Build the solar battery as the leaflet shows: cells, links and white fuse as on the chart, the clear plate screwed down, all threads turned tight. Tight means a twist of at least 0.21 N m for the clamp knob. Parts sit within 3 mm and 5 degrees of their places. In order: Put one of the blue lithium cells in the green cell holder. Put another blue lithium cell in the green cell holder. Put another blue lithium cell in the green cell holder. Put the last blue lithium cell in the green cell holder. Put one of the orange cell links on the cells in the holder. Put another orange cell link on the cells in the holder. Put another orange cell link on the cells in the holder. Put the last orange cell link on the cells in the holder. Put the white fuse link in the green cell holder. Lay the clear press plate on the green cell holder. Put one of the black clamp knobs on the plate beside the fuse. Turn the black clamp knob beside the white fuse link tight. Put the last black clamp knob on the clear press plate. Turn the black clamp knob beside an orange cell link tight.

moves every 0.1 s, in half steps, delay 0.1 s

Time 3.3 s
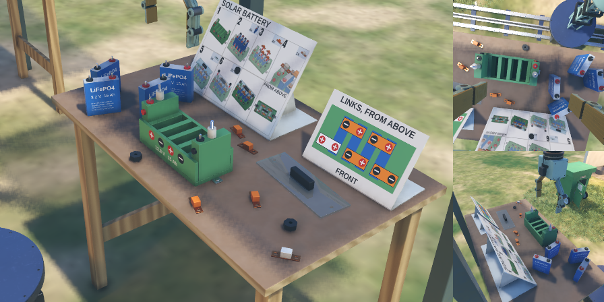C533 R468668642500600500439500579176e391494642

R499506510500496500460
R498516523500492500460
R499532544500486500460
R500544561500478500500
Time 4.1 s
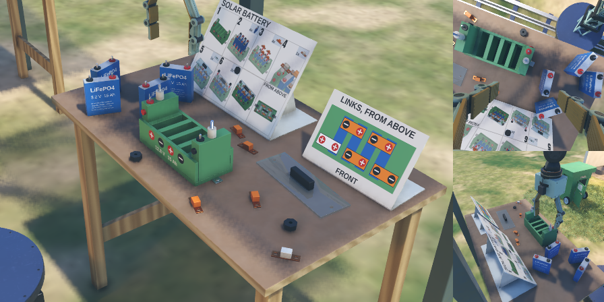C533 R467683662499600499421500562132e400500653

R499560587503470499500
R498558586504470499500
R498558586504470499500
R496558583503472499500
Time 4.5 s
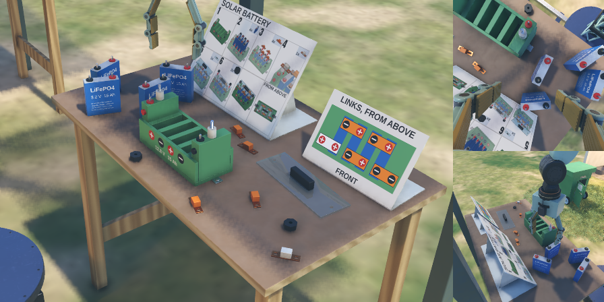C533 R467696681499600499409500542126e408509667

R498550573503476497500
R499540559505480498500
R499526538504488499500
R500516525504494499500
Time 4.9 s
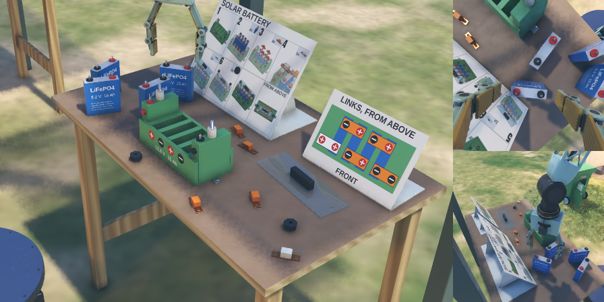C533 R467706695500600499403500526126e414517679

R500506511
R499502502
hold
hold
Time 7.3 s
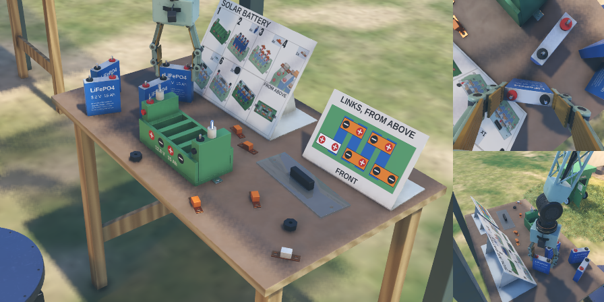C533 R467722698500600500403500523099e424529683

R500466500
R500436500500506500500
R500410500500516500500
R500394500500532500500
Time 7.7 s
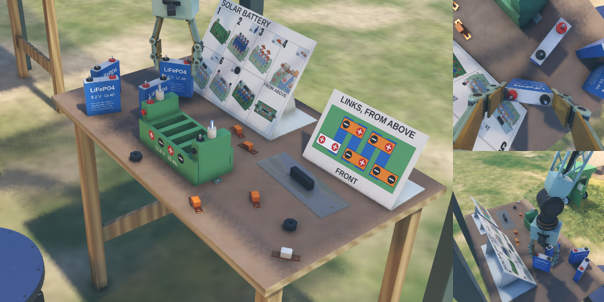C533 R467715698500600500403500525099e420524682

R501390496500548500500
R505396487499558502500
R507408473501558503500
R511430444502558501500
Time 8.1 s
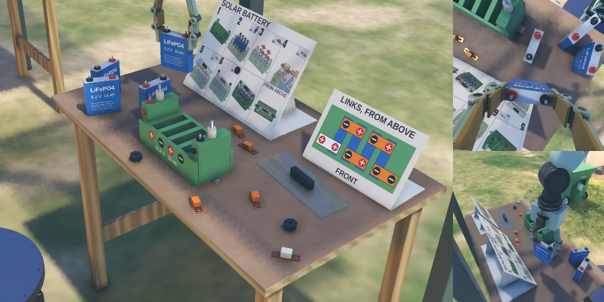C533 R467692696500600500417501555099e406509677

R515452421500560500500
R519468403500560500500
R520474395497558501500
R519478390497558501500
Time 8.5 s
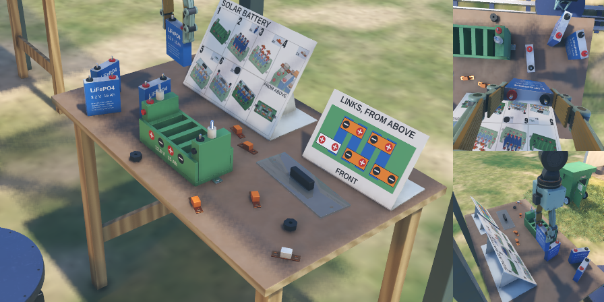C533 R470681681500600501450499586099e400502664

R521480391497556501500
R521480391496556499500
R521484391496558499500
R520498393496560499500
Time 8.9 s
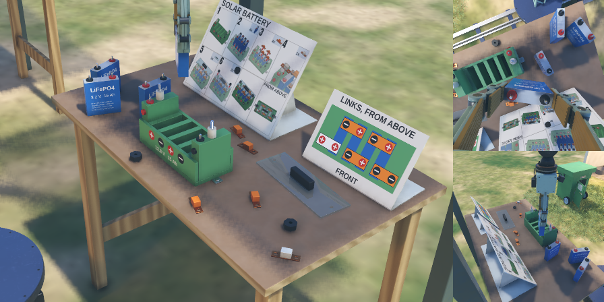C533 R474677657500600502491498600099e400500650

R520516395496560501500
R519540403496560501500
R517562415496560499500
R516574425496556499500
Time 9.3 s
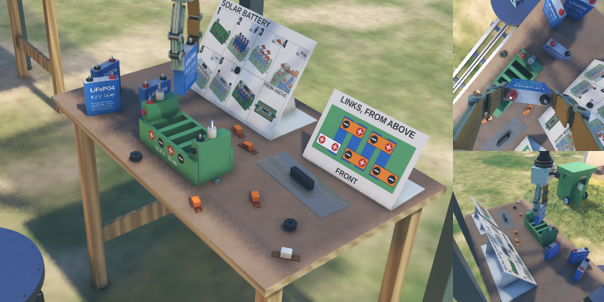C533 R478680634499600502537499593099e405504637

R512574430496552499500
R512562443496544499500
R509548456498534499500
R504532472498524499500
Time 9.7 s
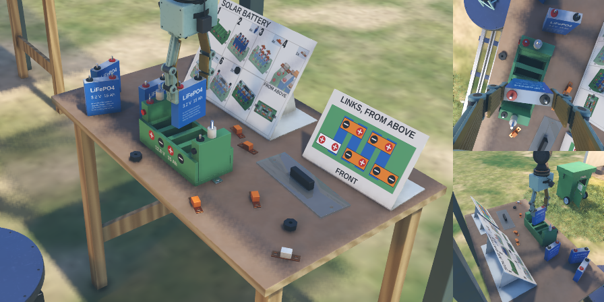C533 R480696619499600501570500571099e415514627

R502520482498514499500
R503506492498506499500
hold
R500498500
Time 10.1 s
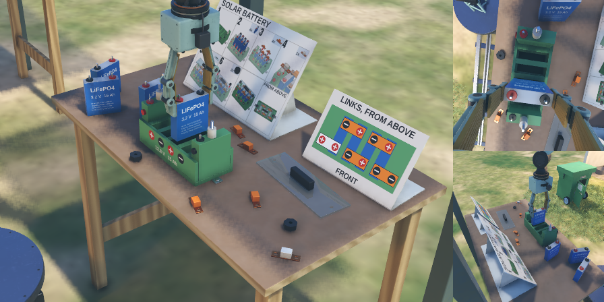C533 R481701614500600501579500562099e418517624

hold
hold
R499502502
R499508502
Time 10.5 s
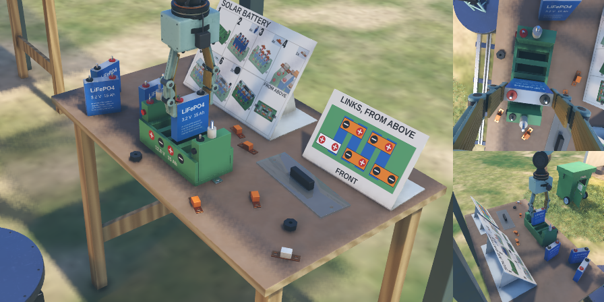C533 R481702614500600500579500562099e419517624

R499512502
R499514502
R500520500
R500526500
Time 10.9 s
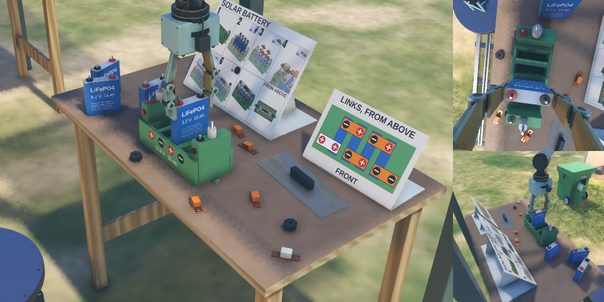C533 R481704614500600500579500562099e420519624

R500534500
R500540500
R500542500
R500538500
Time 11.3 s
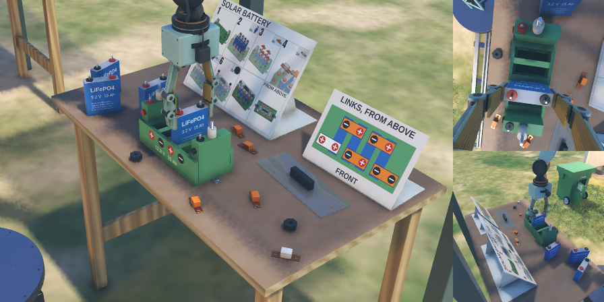C533 R481712614499600500579500562099e425525623

R500526500499502497500
R500516500
R500504500
hold
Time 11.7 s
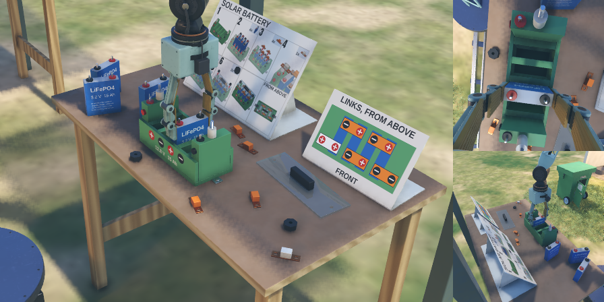C533 R481719615500600500579500561099e429529623

R500504500500500500500
hold
hold
R500506500501500498521
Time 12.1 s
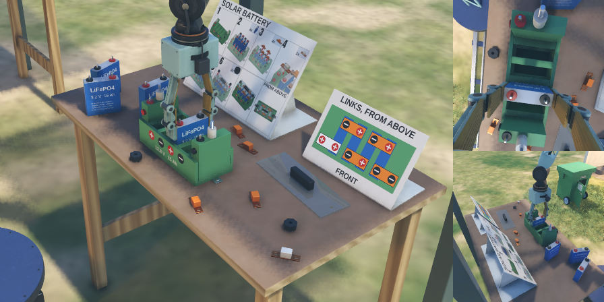C533 R481719614500600499579501561099e429529623

hold
R500508500501500498500
hold
hold
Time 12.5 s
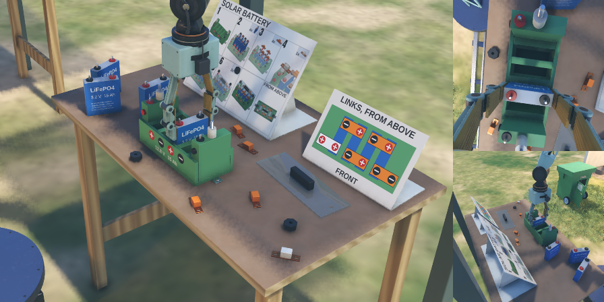C533 R481719614500600500579501561109e429529623

hold
R500496500
R500486500
R500470500500500500506
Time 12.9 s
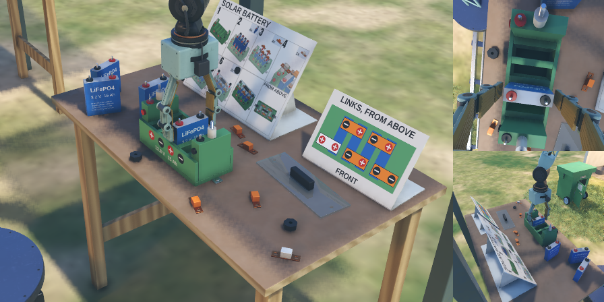C533 R481719614500600500579500561120e429529623

R500444500
R499422502
R493414508500504500500
R482422515499508502500
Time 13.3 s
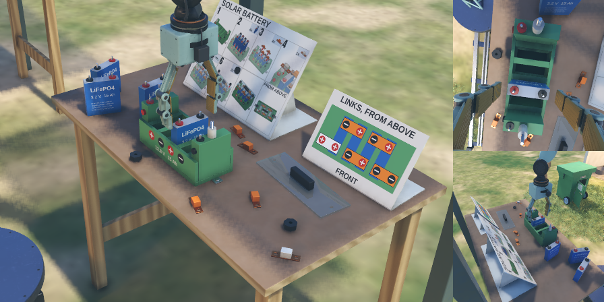C533 R481708614501600500579500561126e422521624

R464442530501510503500
R449464544501510503500
R433488557501510503500
R424498567501510503500
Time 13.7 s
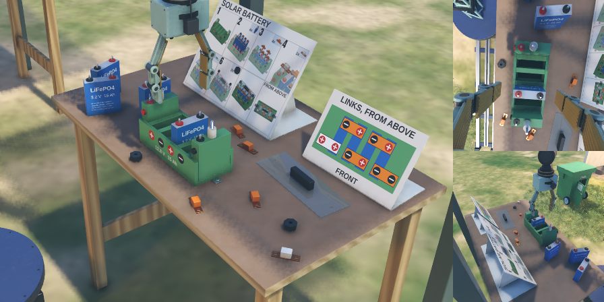C533 R474695621501600500583499556126e411510629

R419502569501510503500
R419504569501510503500
R419506569501510503500
R419508569501510504500
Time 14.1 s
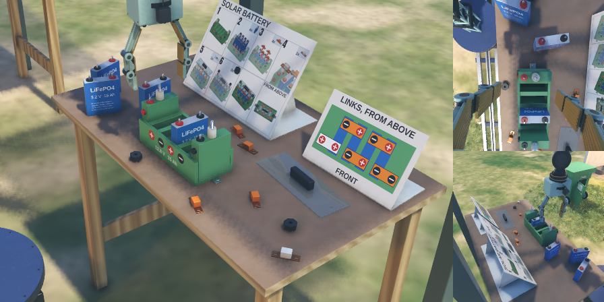C533 R457695636502600499587499549126e405504639

R419514569502510505500
R419520569503510503500
R422524566503508503500
R420528565503508503500
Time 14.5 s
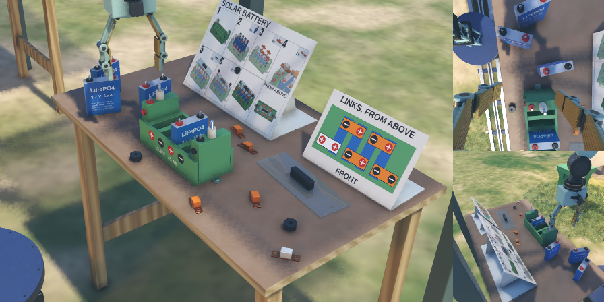C533 R440698651502600499591499542126e401501650

R422530566503510503500
R424530565501510503500
R433526557501508504500
R444522546501506504500
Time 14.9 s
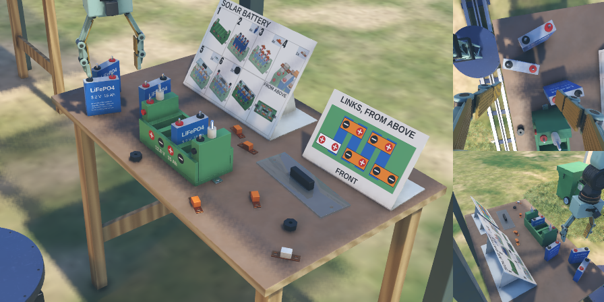C533 R423704666502600499594499535126e402503663

R460516530501506503500
R476510519499504502500
R489506507499502502500
hold
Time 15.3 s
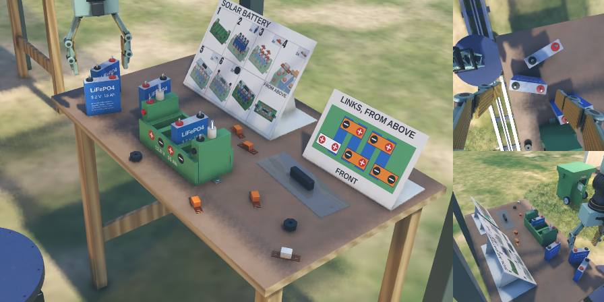C533 R414707674501600500595499531126e403505671

hold
hold
R501508503
R501518503
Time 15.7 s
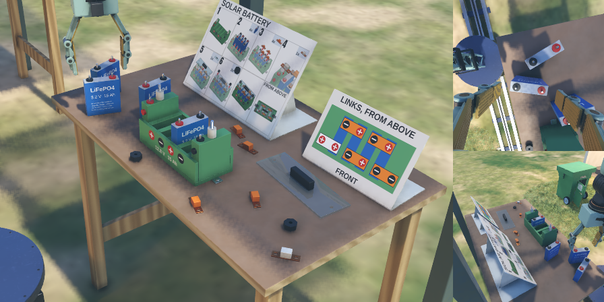C533 R414707674500600500595500531126e403505671

R504536501
R502546501
R502546501
R500540500
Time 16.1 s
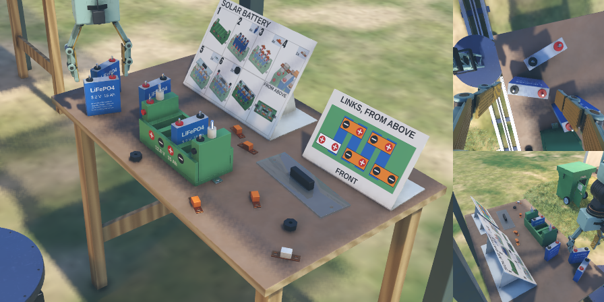C533 R414714674500600500595500531126e410512673

R498528499
R500520500501500498460
R500510500501500498460
R500504500500500500460
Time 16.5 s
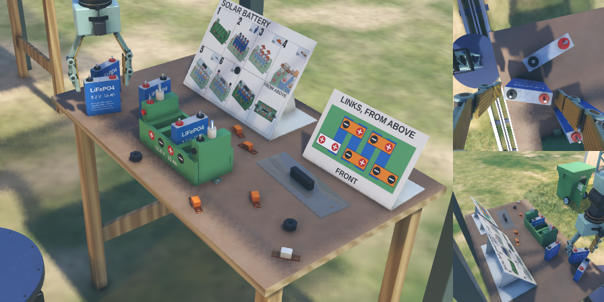C533 R414721675500600500595500531126e417519675

R500502500500500500460
R500500500500500500460
R500500500500500500460
R500500500500500500490
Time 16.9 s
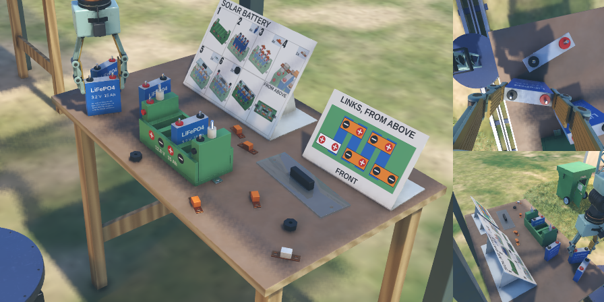C533 R414722675500600500595500531099e417519675

R500500500500500500490
R500500500500500500490
hold
hold
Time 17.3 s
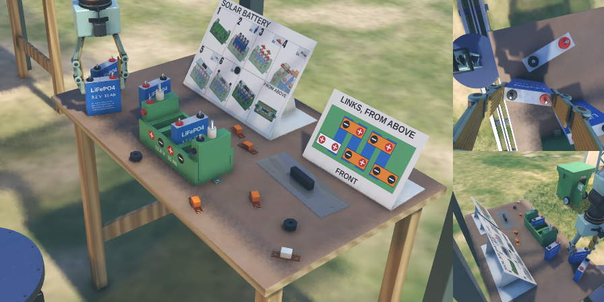C533 R414722675500600500595500531099e417519676

R500486500
R503468499
R506438494500496500500
R515412486500492500500
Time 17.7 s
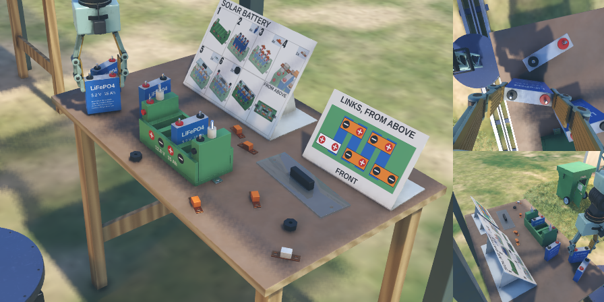C533 R415719674500600500595500531099e415516675

R527398478500492500500
R538400471500490500500
R549408462500490500500
R557418452501490498500
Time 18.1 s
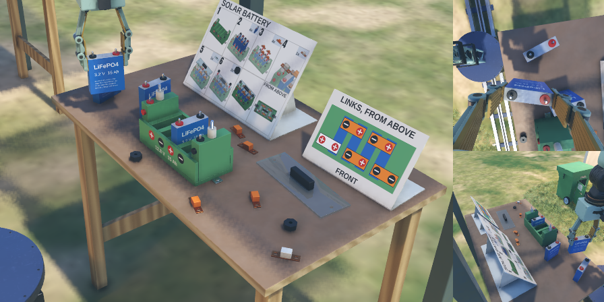C533 R420699670499600500593500538099e396499664

R566430445499492497500
R574440441497492497500
R579448437497490497500
R580456435497490497500
